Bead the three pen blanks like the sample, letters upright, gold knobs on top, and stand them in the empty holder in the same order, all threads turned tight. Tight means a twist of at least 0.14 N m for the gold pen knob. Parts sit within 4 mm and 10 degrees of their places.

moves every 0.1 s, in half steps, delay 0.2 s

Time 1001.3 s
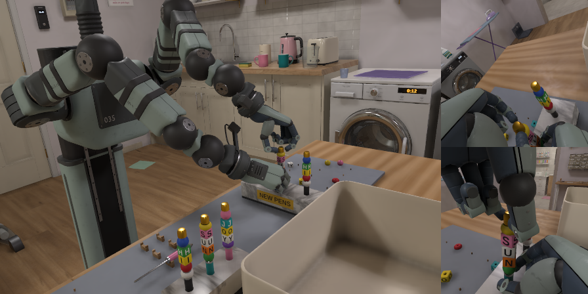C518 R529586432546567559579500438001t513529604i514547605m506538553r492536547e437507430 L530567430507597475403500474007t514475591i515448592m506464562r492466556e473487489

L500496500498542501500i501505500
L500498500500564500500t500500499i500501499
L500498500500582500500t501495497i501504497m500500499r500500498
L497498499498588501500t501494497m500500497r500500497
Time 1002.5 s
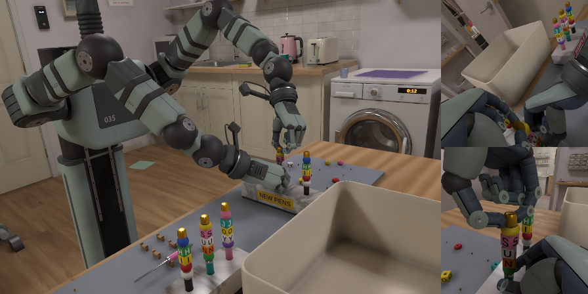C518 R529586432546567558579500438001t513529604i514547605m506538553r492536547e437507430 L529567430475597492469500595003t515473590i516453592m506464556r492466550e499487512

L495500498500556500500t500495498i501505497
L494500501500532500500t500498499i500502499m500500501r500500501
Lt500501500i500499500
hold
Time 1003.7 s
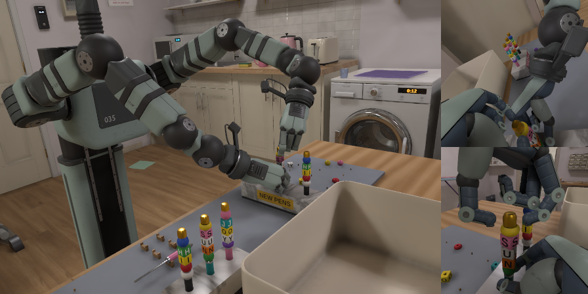C518 R529586432546567558579500438001t513528604i514546605m506538553r492536547e437507430 L529567430475597505519500598016t514482590i514442591m506464558r492466552e508503508

hold
L497496499
L498496501500496500500
L496496502500478500500
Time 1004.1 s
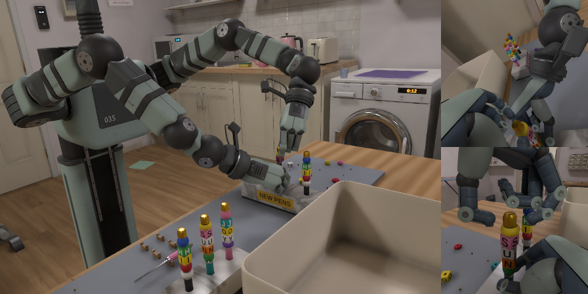C518 R529586432546567558579500438001t513528604i514546605m506538553r492536547e437507430 L529567430475597505519500598017t514481590i514440591m506464562r492466555e508502508

L496494502500454500500m499500501
L496494502500424500500
L497496504502402499500
L498496505501392497500
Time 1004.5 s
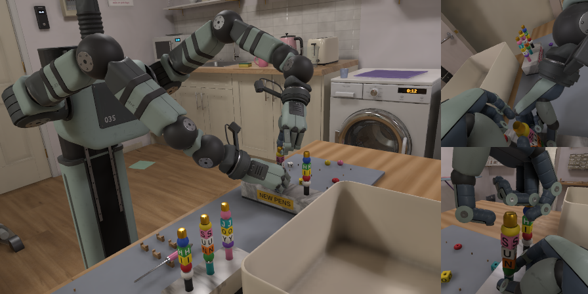C518 R529586432546567558579500438001t513528604i514546605m506538553r492536547e437507430 L529566430474596499496500600017t514481590i514440591m505464562r492466555e506497510

L498498505501392497500
L497498504501390497500
L496498502501390497500
L496498500501392497500
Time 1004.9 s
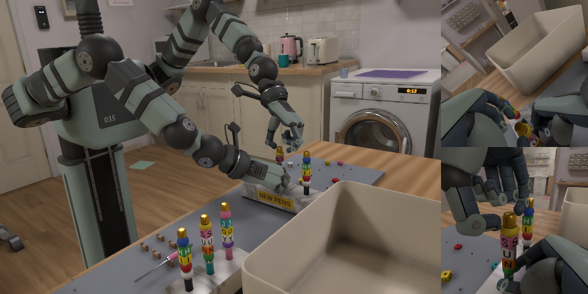C518 R529586432546567558579500438001t513529604i514546605m506538553r492536547e437507430 L530566430482596481426499567017t514481590i514440591m505464563r492466555e493482511

L494500501501394497500t500499500i500501500
L494504501501410497500
L493506499502434499500t500497500i500503500m500500499r500500499e477544442
L493504499500464500500t500499500i500501500m501500500r500500501
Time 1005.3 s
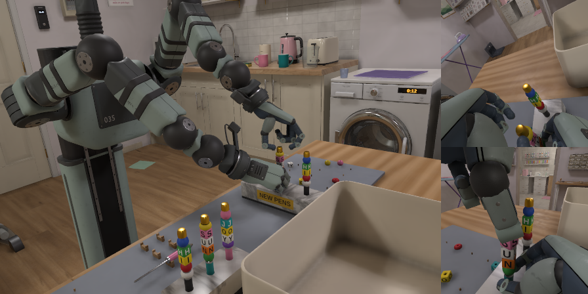C518 R529586432546567558579500438001t513528604i514546605m506538553r492536547e437507430 L530566431501597474400500497016t514481590i514440591m505464563r492466555e478481497

Li500501500r500500501
Lt500496499i500504499m500500499r500500499
Lt500499500i500501500m500499500r500500499
Lt500498500i500503500m500500499
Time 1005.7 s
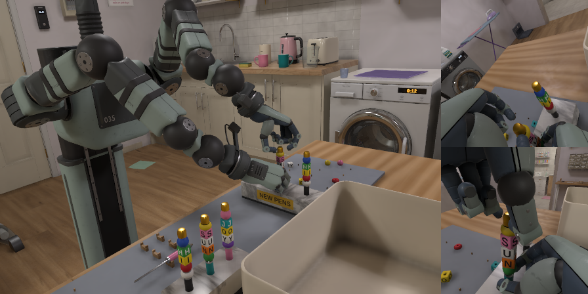C518 R529586432546567558579500438001t513529604i514546605m506538553r492536547e437507430 L530567431507596475403500474014t514479590i514442591m506464562r492466556e474487490

L497500499t500499501i500501501m500500501r500500501
Lt500497501i500504501
L496498500t500496500i500505500
L496498500500504500500i501505500
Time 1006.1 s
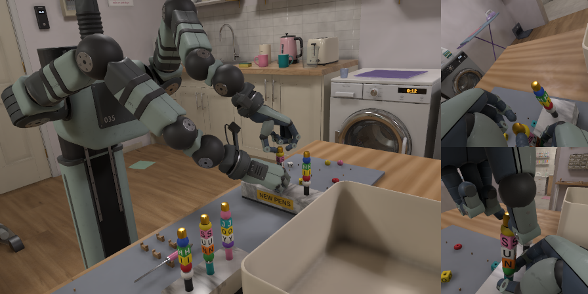C518 R529586432546567558579500438001t513529604i514546605m506538553r492536547e437507430 L530567430507597475403500474010t514477590i514445591m505464562r492466555e474487490

L497498499500522500500t501497500i501505500
L500496500500542500500t500497500i500505500
L501496502501564502500i500505500
L501498502501582502500t500500499i500502499
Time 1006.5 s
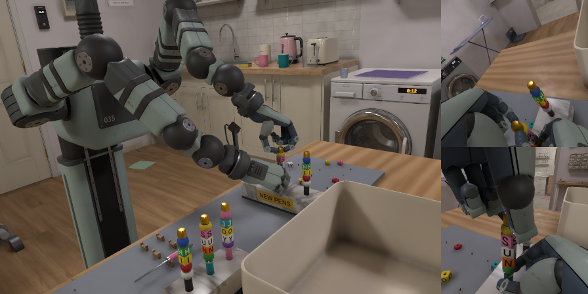C518 R529586432546567559579500438001t513529604i514547605m506538553r492536547e437507430 L529567430504597474401500485004t515474591i515450592m505464562r492466556e475486491

L500500500498588501500t500496497i501505496m500500498r500500498
L499500498498588501500t501492495i502508494m500500497
L498498496498590501500t501493497i502506496r500500497
L496496495498590501500t500495498i501505498m500500497
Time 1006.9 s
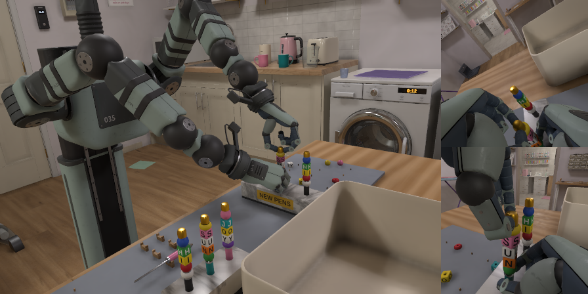C518 R529586432546567558579500438001t513529604i514546605m506538553r492536547e437507430 L530567430489597477409500542003t515473590i515452591m505464562r492466555e484480503

L494496496498590501500t500497499m500500497r500500498
L494496496500592500500r500500498
L494498496500590500500m500500497r500500498
L494498496498586501500r500500498
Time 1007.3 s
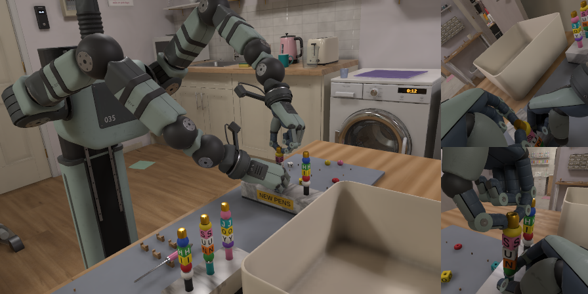C518 R529586432546567558579500438001t513529604i514546605m506538553r492536547e437507430 L529567430477597488454500589002t515473590i516452591m505464558r492466552e497485512

L494498496498574501500
L495500498500558500500t500497499i501503499m500500499r500500499
L494500501500532500500t500499500i500501500m500500501
Rt499510497i501494498 Lt500501500i500499500r500500501
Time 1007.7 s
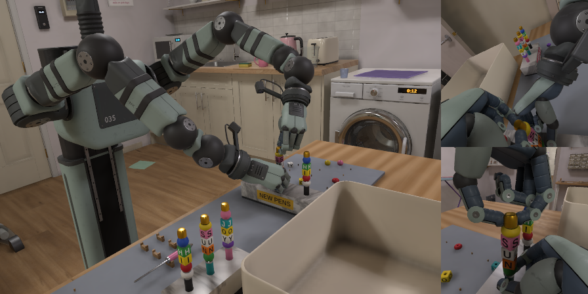C518 R529586432546567558579500438000t513529604i514546605m506538553r492536547e437507430 L529567430475597502511500599002t515473590i516453591m505464555r492466550e506498510

hold
Lt500501500i500498500
Lt500501500
Lt500504500i499496500
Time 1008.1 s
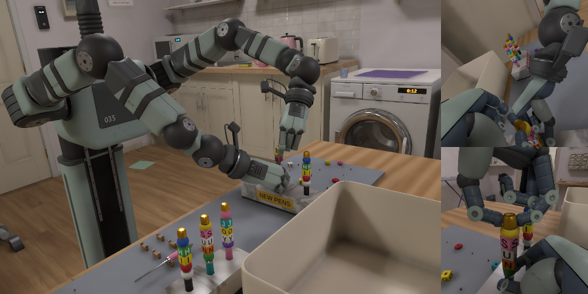C518 R529586432546567558579500438000t512529604i514546605m506538553r492536547e437507430 L529567430475597504519501598004t515474590i516452592m505464556r492466551e508502508

Lt500507501i499491499m500500502r500500501
Lt499508501i498489499m500500504r500500503
Lt499504500i499492500m500500504r500500504
Lm500500504
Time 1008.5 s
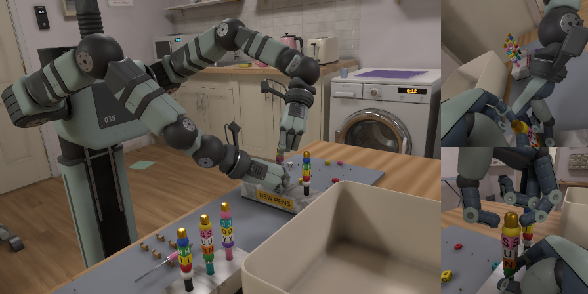C518 R529586432546567558579500438000t512529604i514546605m506538553r492536547e437507430 L529567430475597504519500598012t515479591i515446591m505464557r492466551e508502508

hold
Lt500499500r500500501
L497496499
L496496500502498499500
L496496500502478499500
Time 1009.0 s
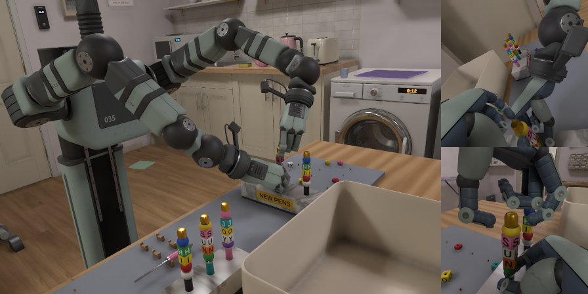C518 R529586432546567558579500438000t512529604i514546605m506538553r492536547e437507430 L529567430475597504519500598017t514482591i514440591m505464562r492466555e508502508

L496494502500452500500
L496492502500424500500
L499496503502404499500
L500498504501394497500
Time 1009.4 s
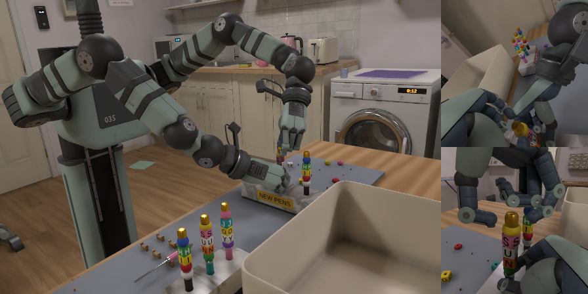C518 R529586432546567559579500438000t513529604i514546605m506538553r492536547e437507430 L529566430474597501502500600017t514481591i514440591m505464562r492466555e506497510

L498498505501390497500
L497498504501390497500
L496498502501390497500
L495498503501390497500
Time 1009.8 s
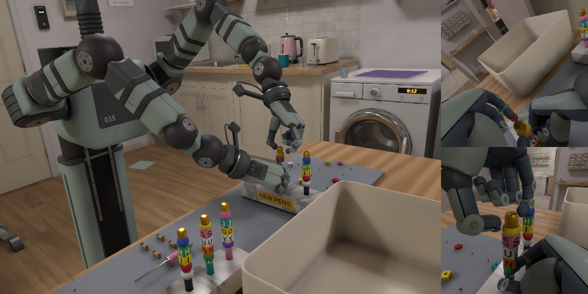C518 R529586432546567558579500438000t513530604i514546605m506538553r492536547e437507430 L529566430480596483433499574017t514481591i514440591m505464562r492466555e494482511

L494500501501394497500t500499500i500502500
L493504499501412497500i500501500
L492506497500434500500t500496499i500504499m500500499r500500499
L495504498500464500500t500498500i500502500m500500501r500500501
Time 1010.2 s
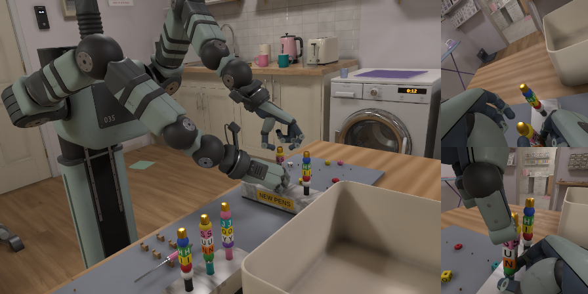C518 R529586432546567559579500438000t513530604i514546605m506538553r492536547e437507430 L530566431499597474400500505016t514481591i514440591m505464562r492466555e478482497

Lt500498499i500503499m500499500r500500499
L496500502t500501500i500500501m500500501r500500501
Lt500500499i500501500
Lt500501501
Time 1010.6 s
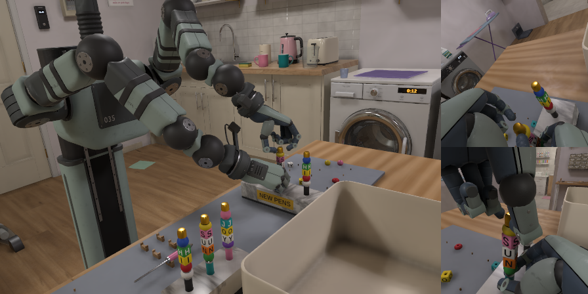C518 R529586432546567559579500438000t513530604i514546605m506538553r492536547e437507430 L530567430507596475403500474012t514478590i514443591m505464562r492466555e474487490

Lt501497500i501504500
L496498497t501496500i501505500
Lt500495500
L497498499500502500500i500505500
L498498501500520500500i500505500
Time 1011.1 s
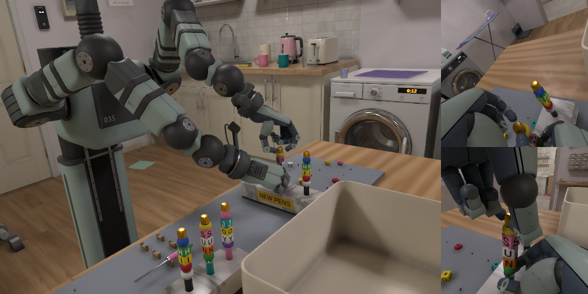C518 R529586432546567559579500438000t513530604i514546605m506538553r492536547e437507430 L530567430507597475403500475009t514477590i515446591m505464563r492466556e474487490

L498498501500544500500t500498500
L499498503500566500500t500502500i500505500
L500498500499580503500t500500499i500502499r500500499
L499498498499588503500t501495497i501505497m500500498r500500498
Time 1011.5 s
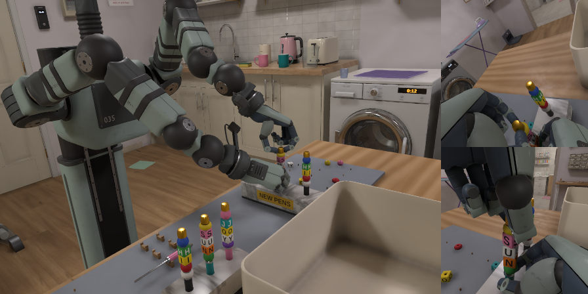C518 R529586432546567559579500438000t513530604i514547605m506538553r492536547e437507430 L529567430503597475401500490004t514474591i515451592m505464563r492466556e476484493

L498498496498590501500t501492496i501506495m500500497
L498498496498590501500t501496499i501504498r500500497
L496498495500590500500m500500497
L496496495500590500500t500498500m500500497r500500498
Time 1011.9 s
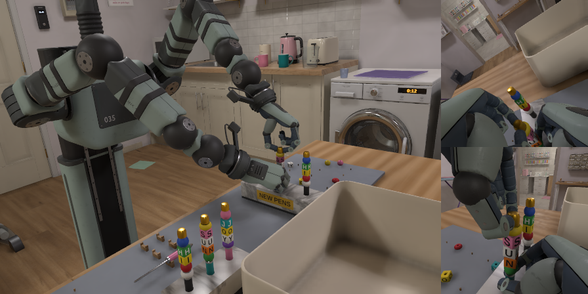C518 R529586432546567558579500438000t513530604i514546605m506538553r492536547e437507430 L530567430487597478413500549002t515473589i515452591m505464561r492466554e487480506

L494498496498590501500r500500498
L494498496498590501500t500497499m500500497r500500498
L494500496498588501500t500496499i501505498r500500498
L492500497500574500500m500500497r500500498
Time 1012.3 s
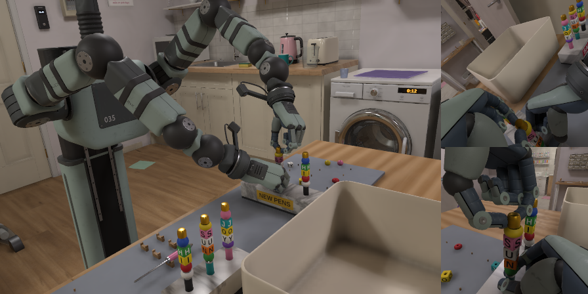C518 R529586432546567558579500438000t512530604i514546605m506538553r492536547e437507430 L529567430476597490461500592002t515473590i516453591m506464558r492466552e499487512

Rt501509497 L493500499500556500500
Ri501495499 L491500500501532502500t500499499i500501499m500500501r500500501
Lt500500499i500499500
Lt500501500
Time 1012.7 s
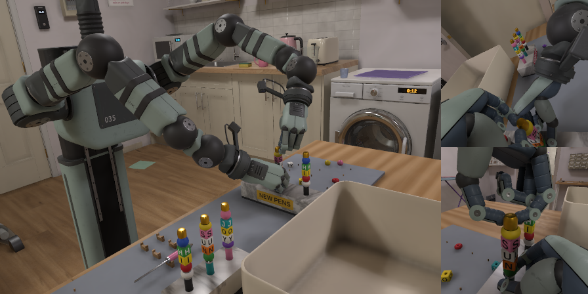C518 R529586432546567559579500438000t512529604i514545605m506538553r492536547e437507430 L529567430475597503514500599001t515472590i516453591m506464555r492466549e507501509

Li500498500
Lt500502500
Lt500504501i499496500
Lt500508500i499491500m500500502r500500501
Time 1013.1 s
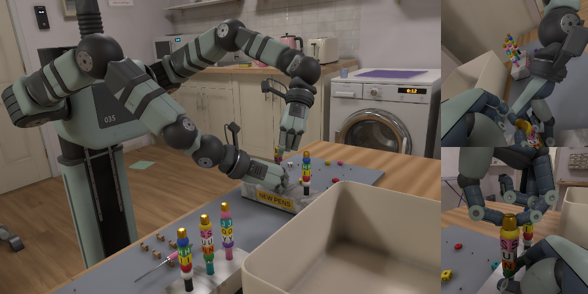C518 R529586432546567558579500438000t513529604i514545605m506538553r492536547e437507430 L529567430474596505520500598003t515473590i516452591m506464556r492466551e508503508

Lt499509500i498489500m500500504r500500503
L497498499499500498500t499505500i499492500m500500505r500500504
Lt499501500
Lt500499500
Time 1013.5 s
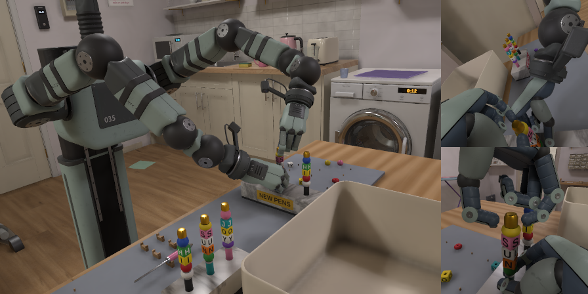C518 R529586432546567558579500438000t513529604i514545605m506538553r492536547e437507430 L529567430474596505519500598014t514480590i515444591m506464558r492466552e508503508

Lt500499500i500502500m500500501r500500501
Lt500499500i500501500
L496496502t500497499i500503499
Lt500499500i500501500
Lt500499500i500501500
Lt501496499i501504499m500500499r500500499
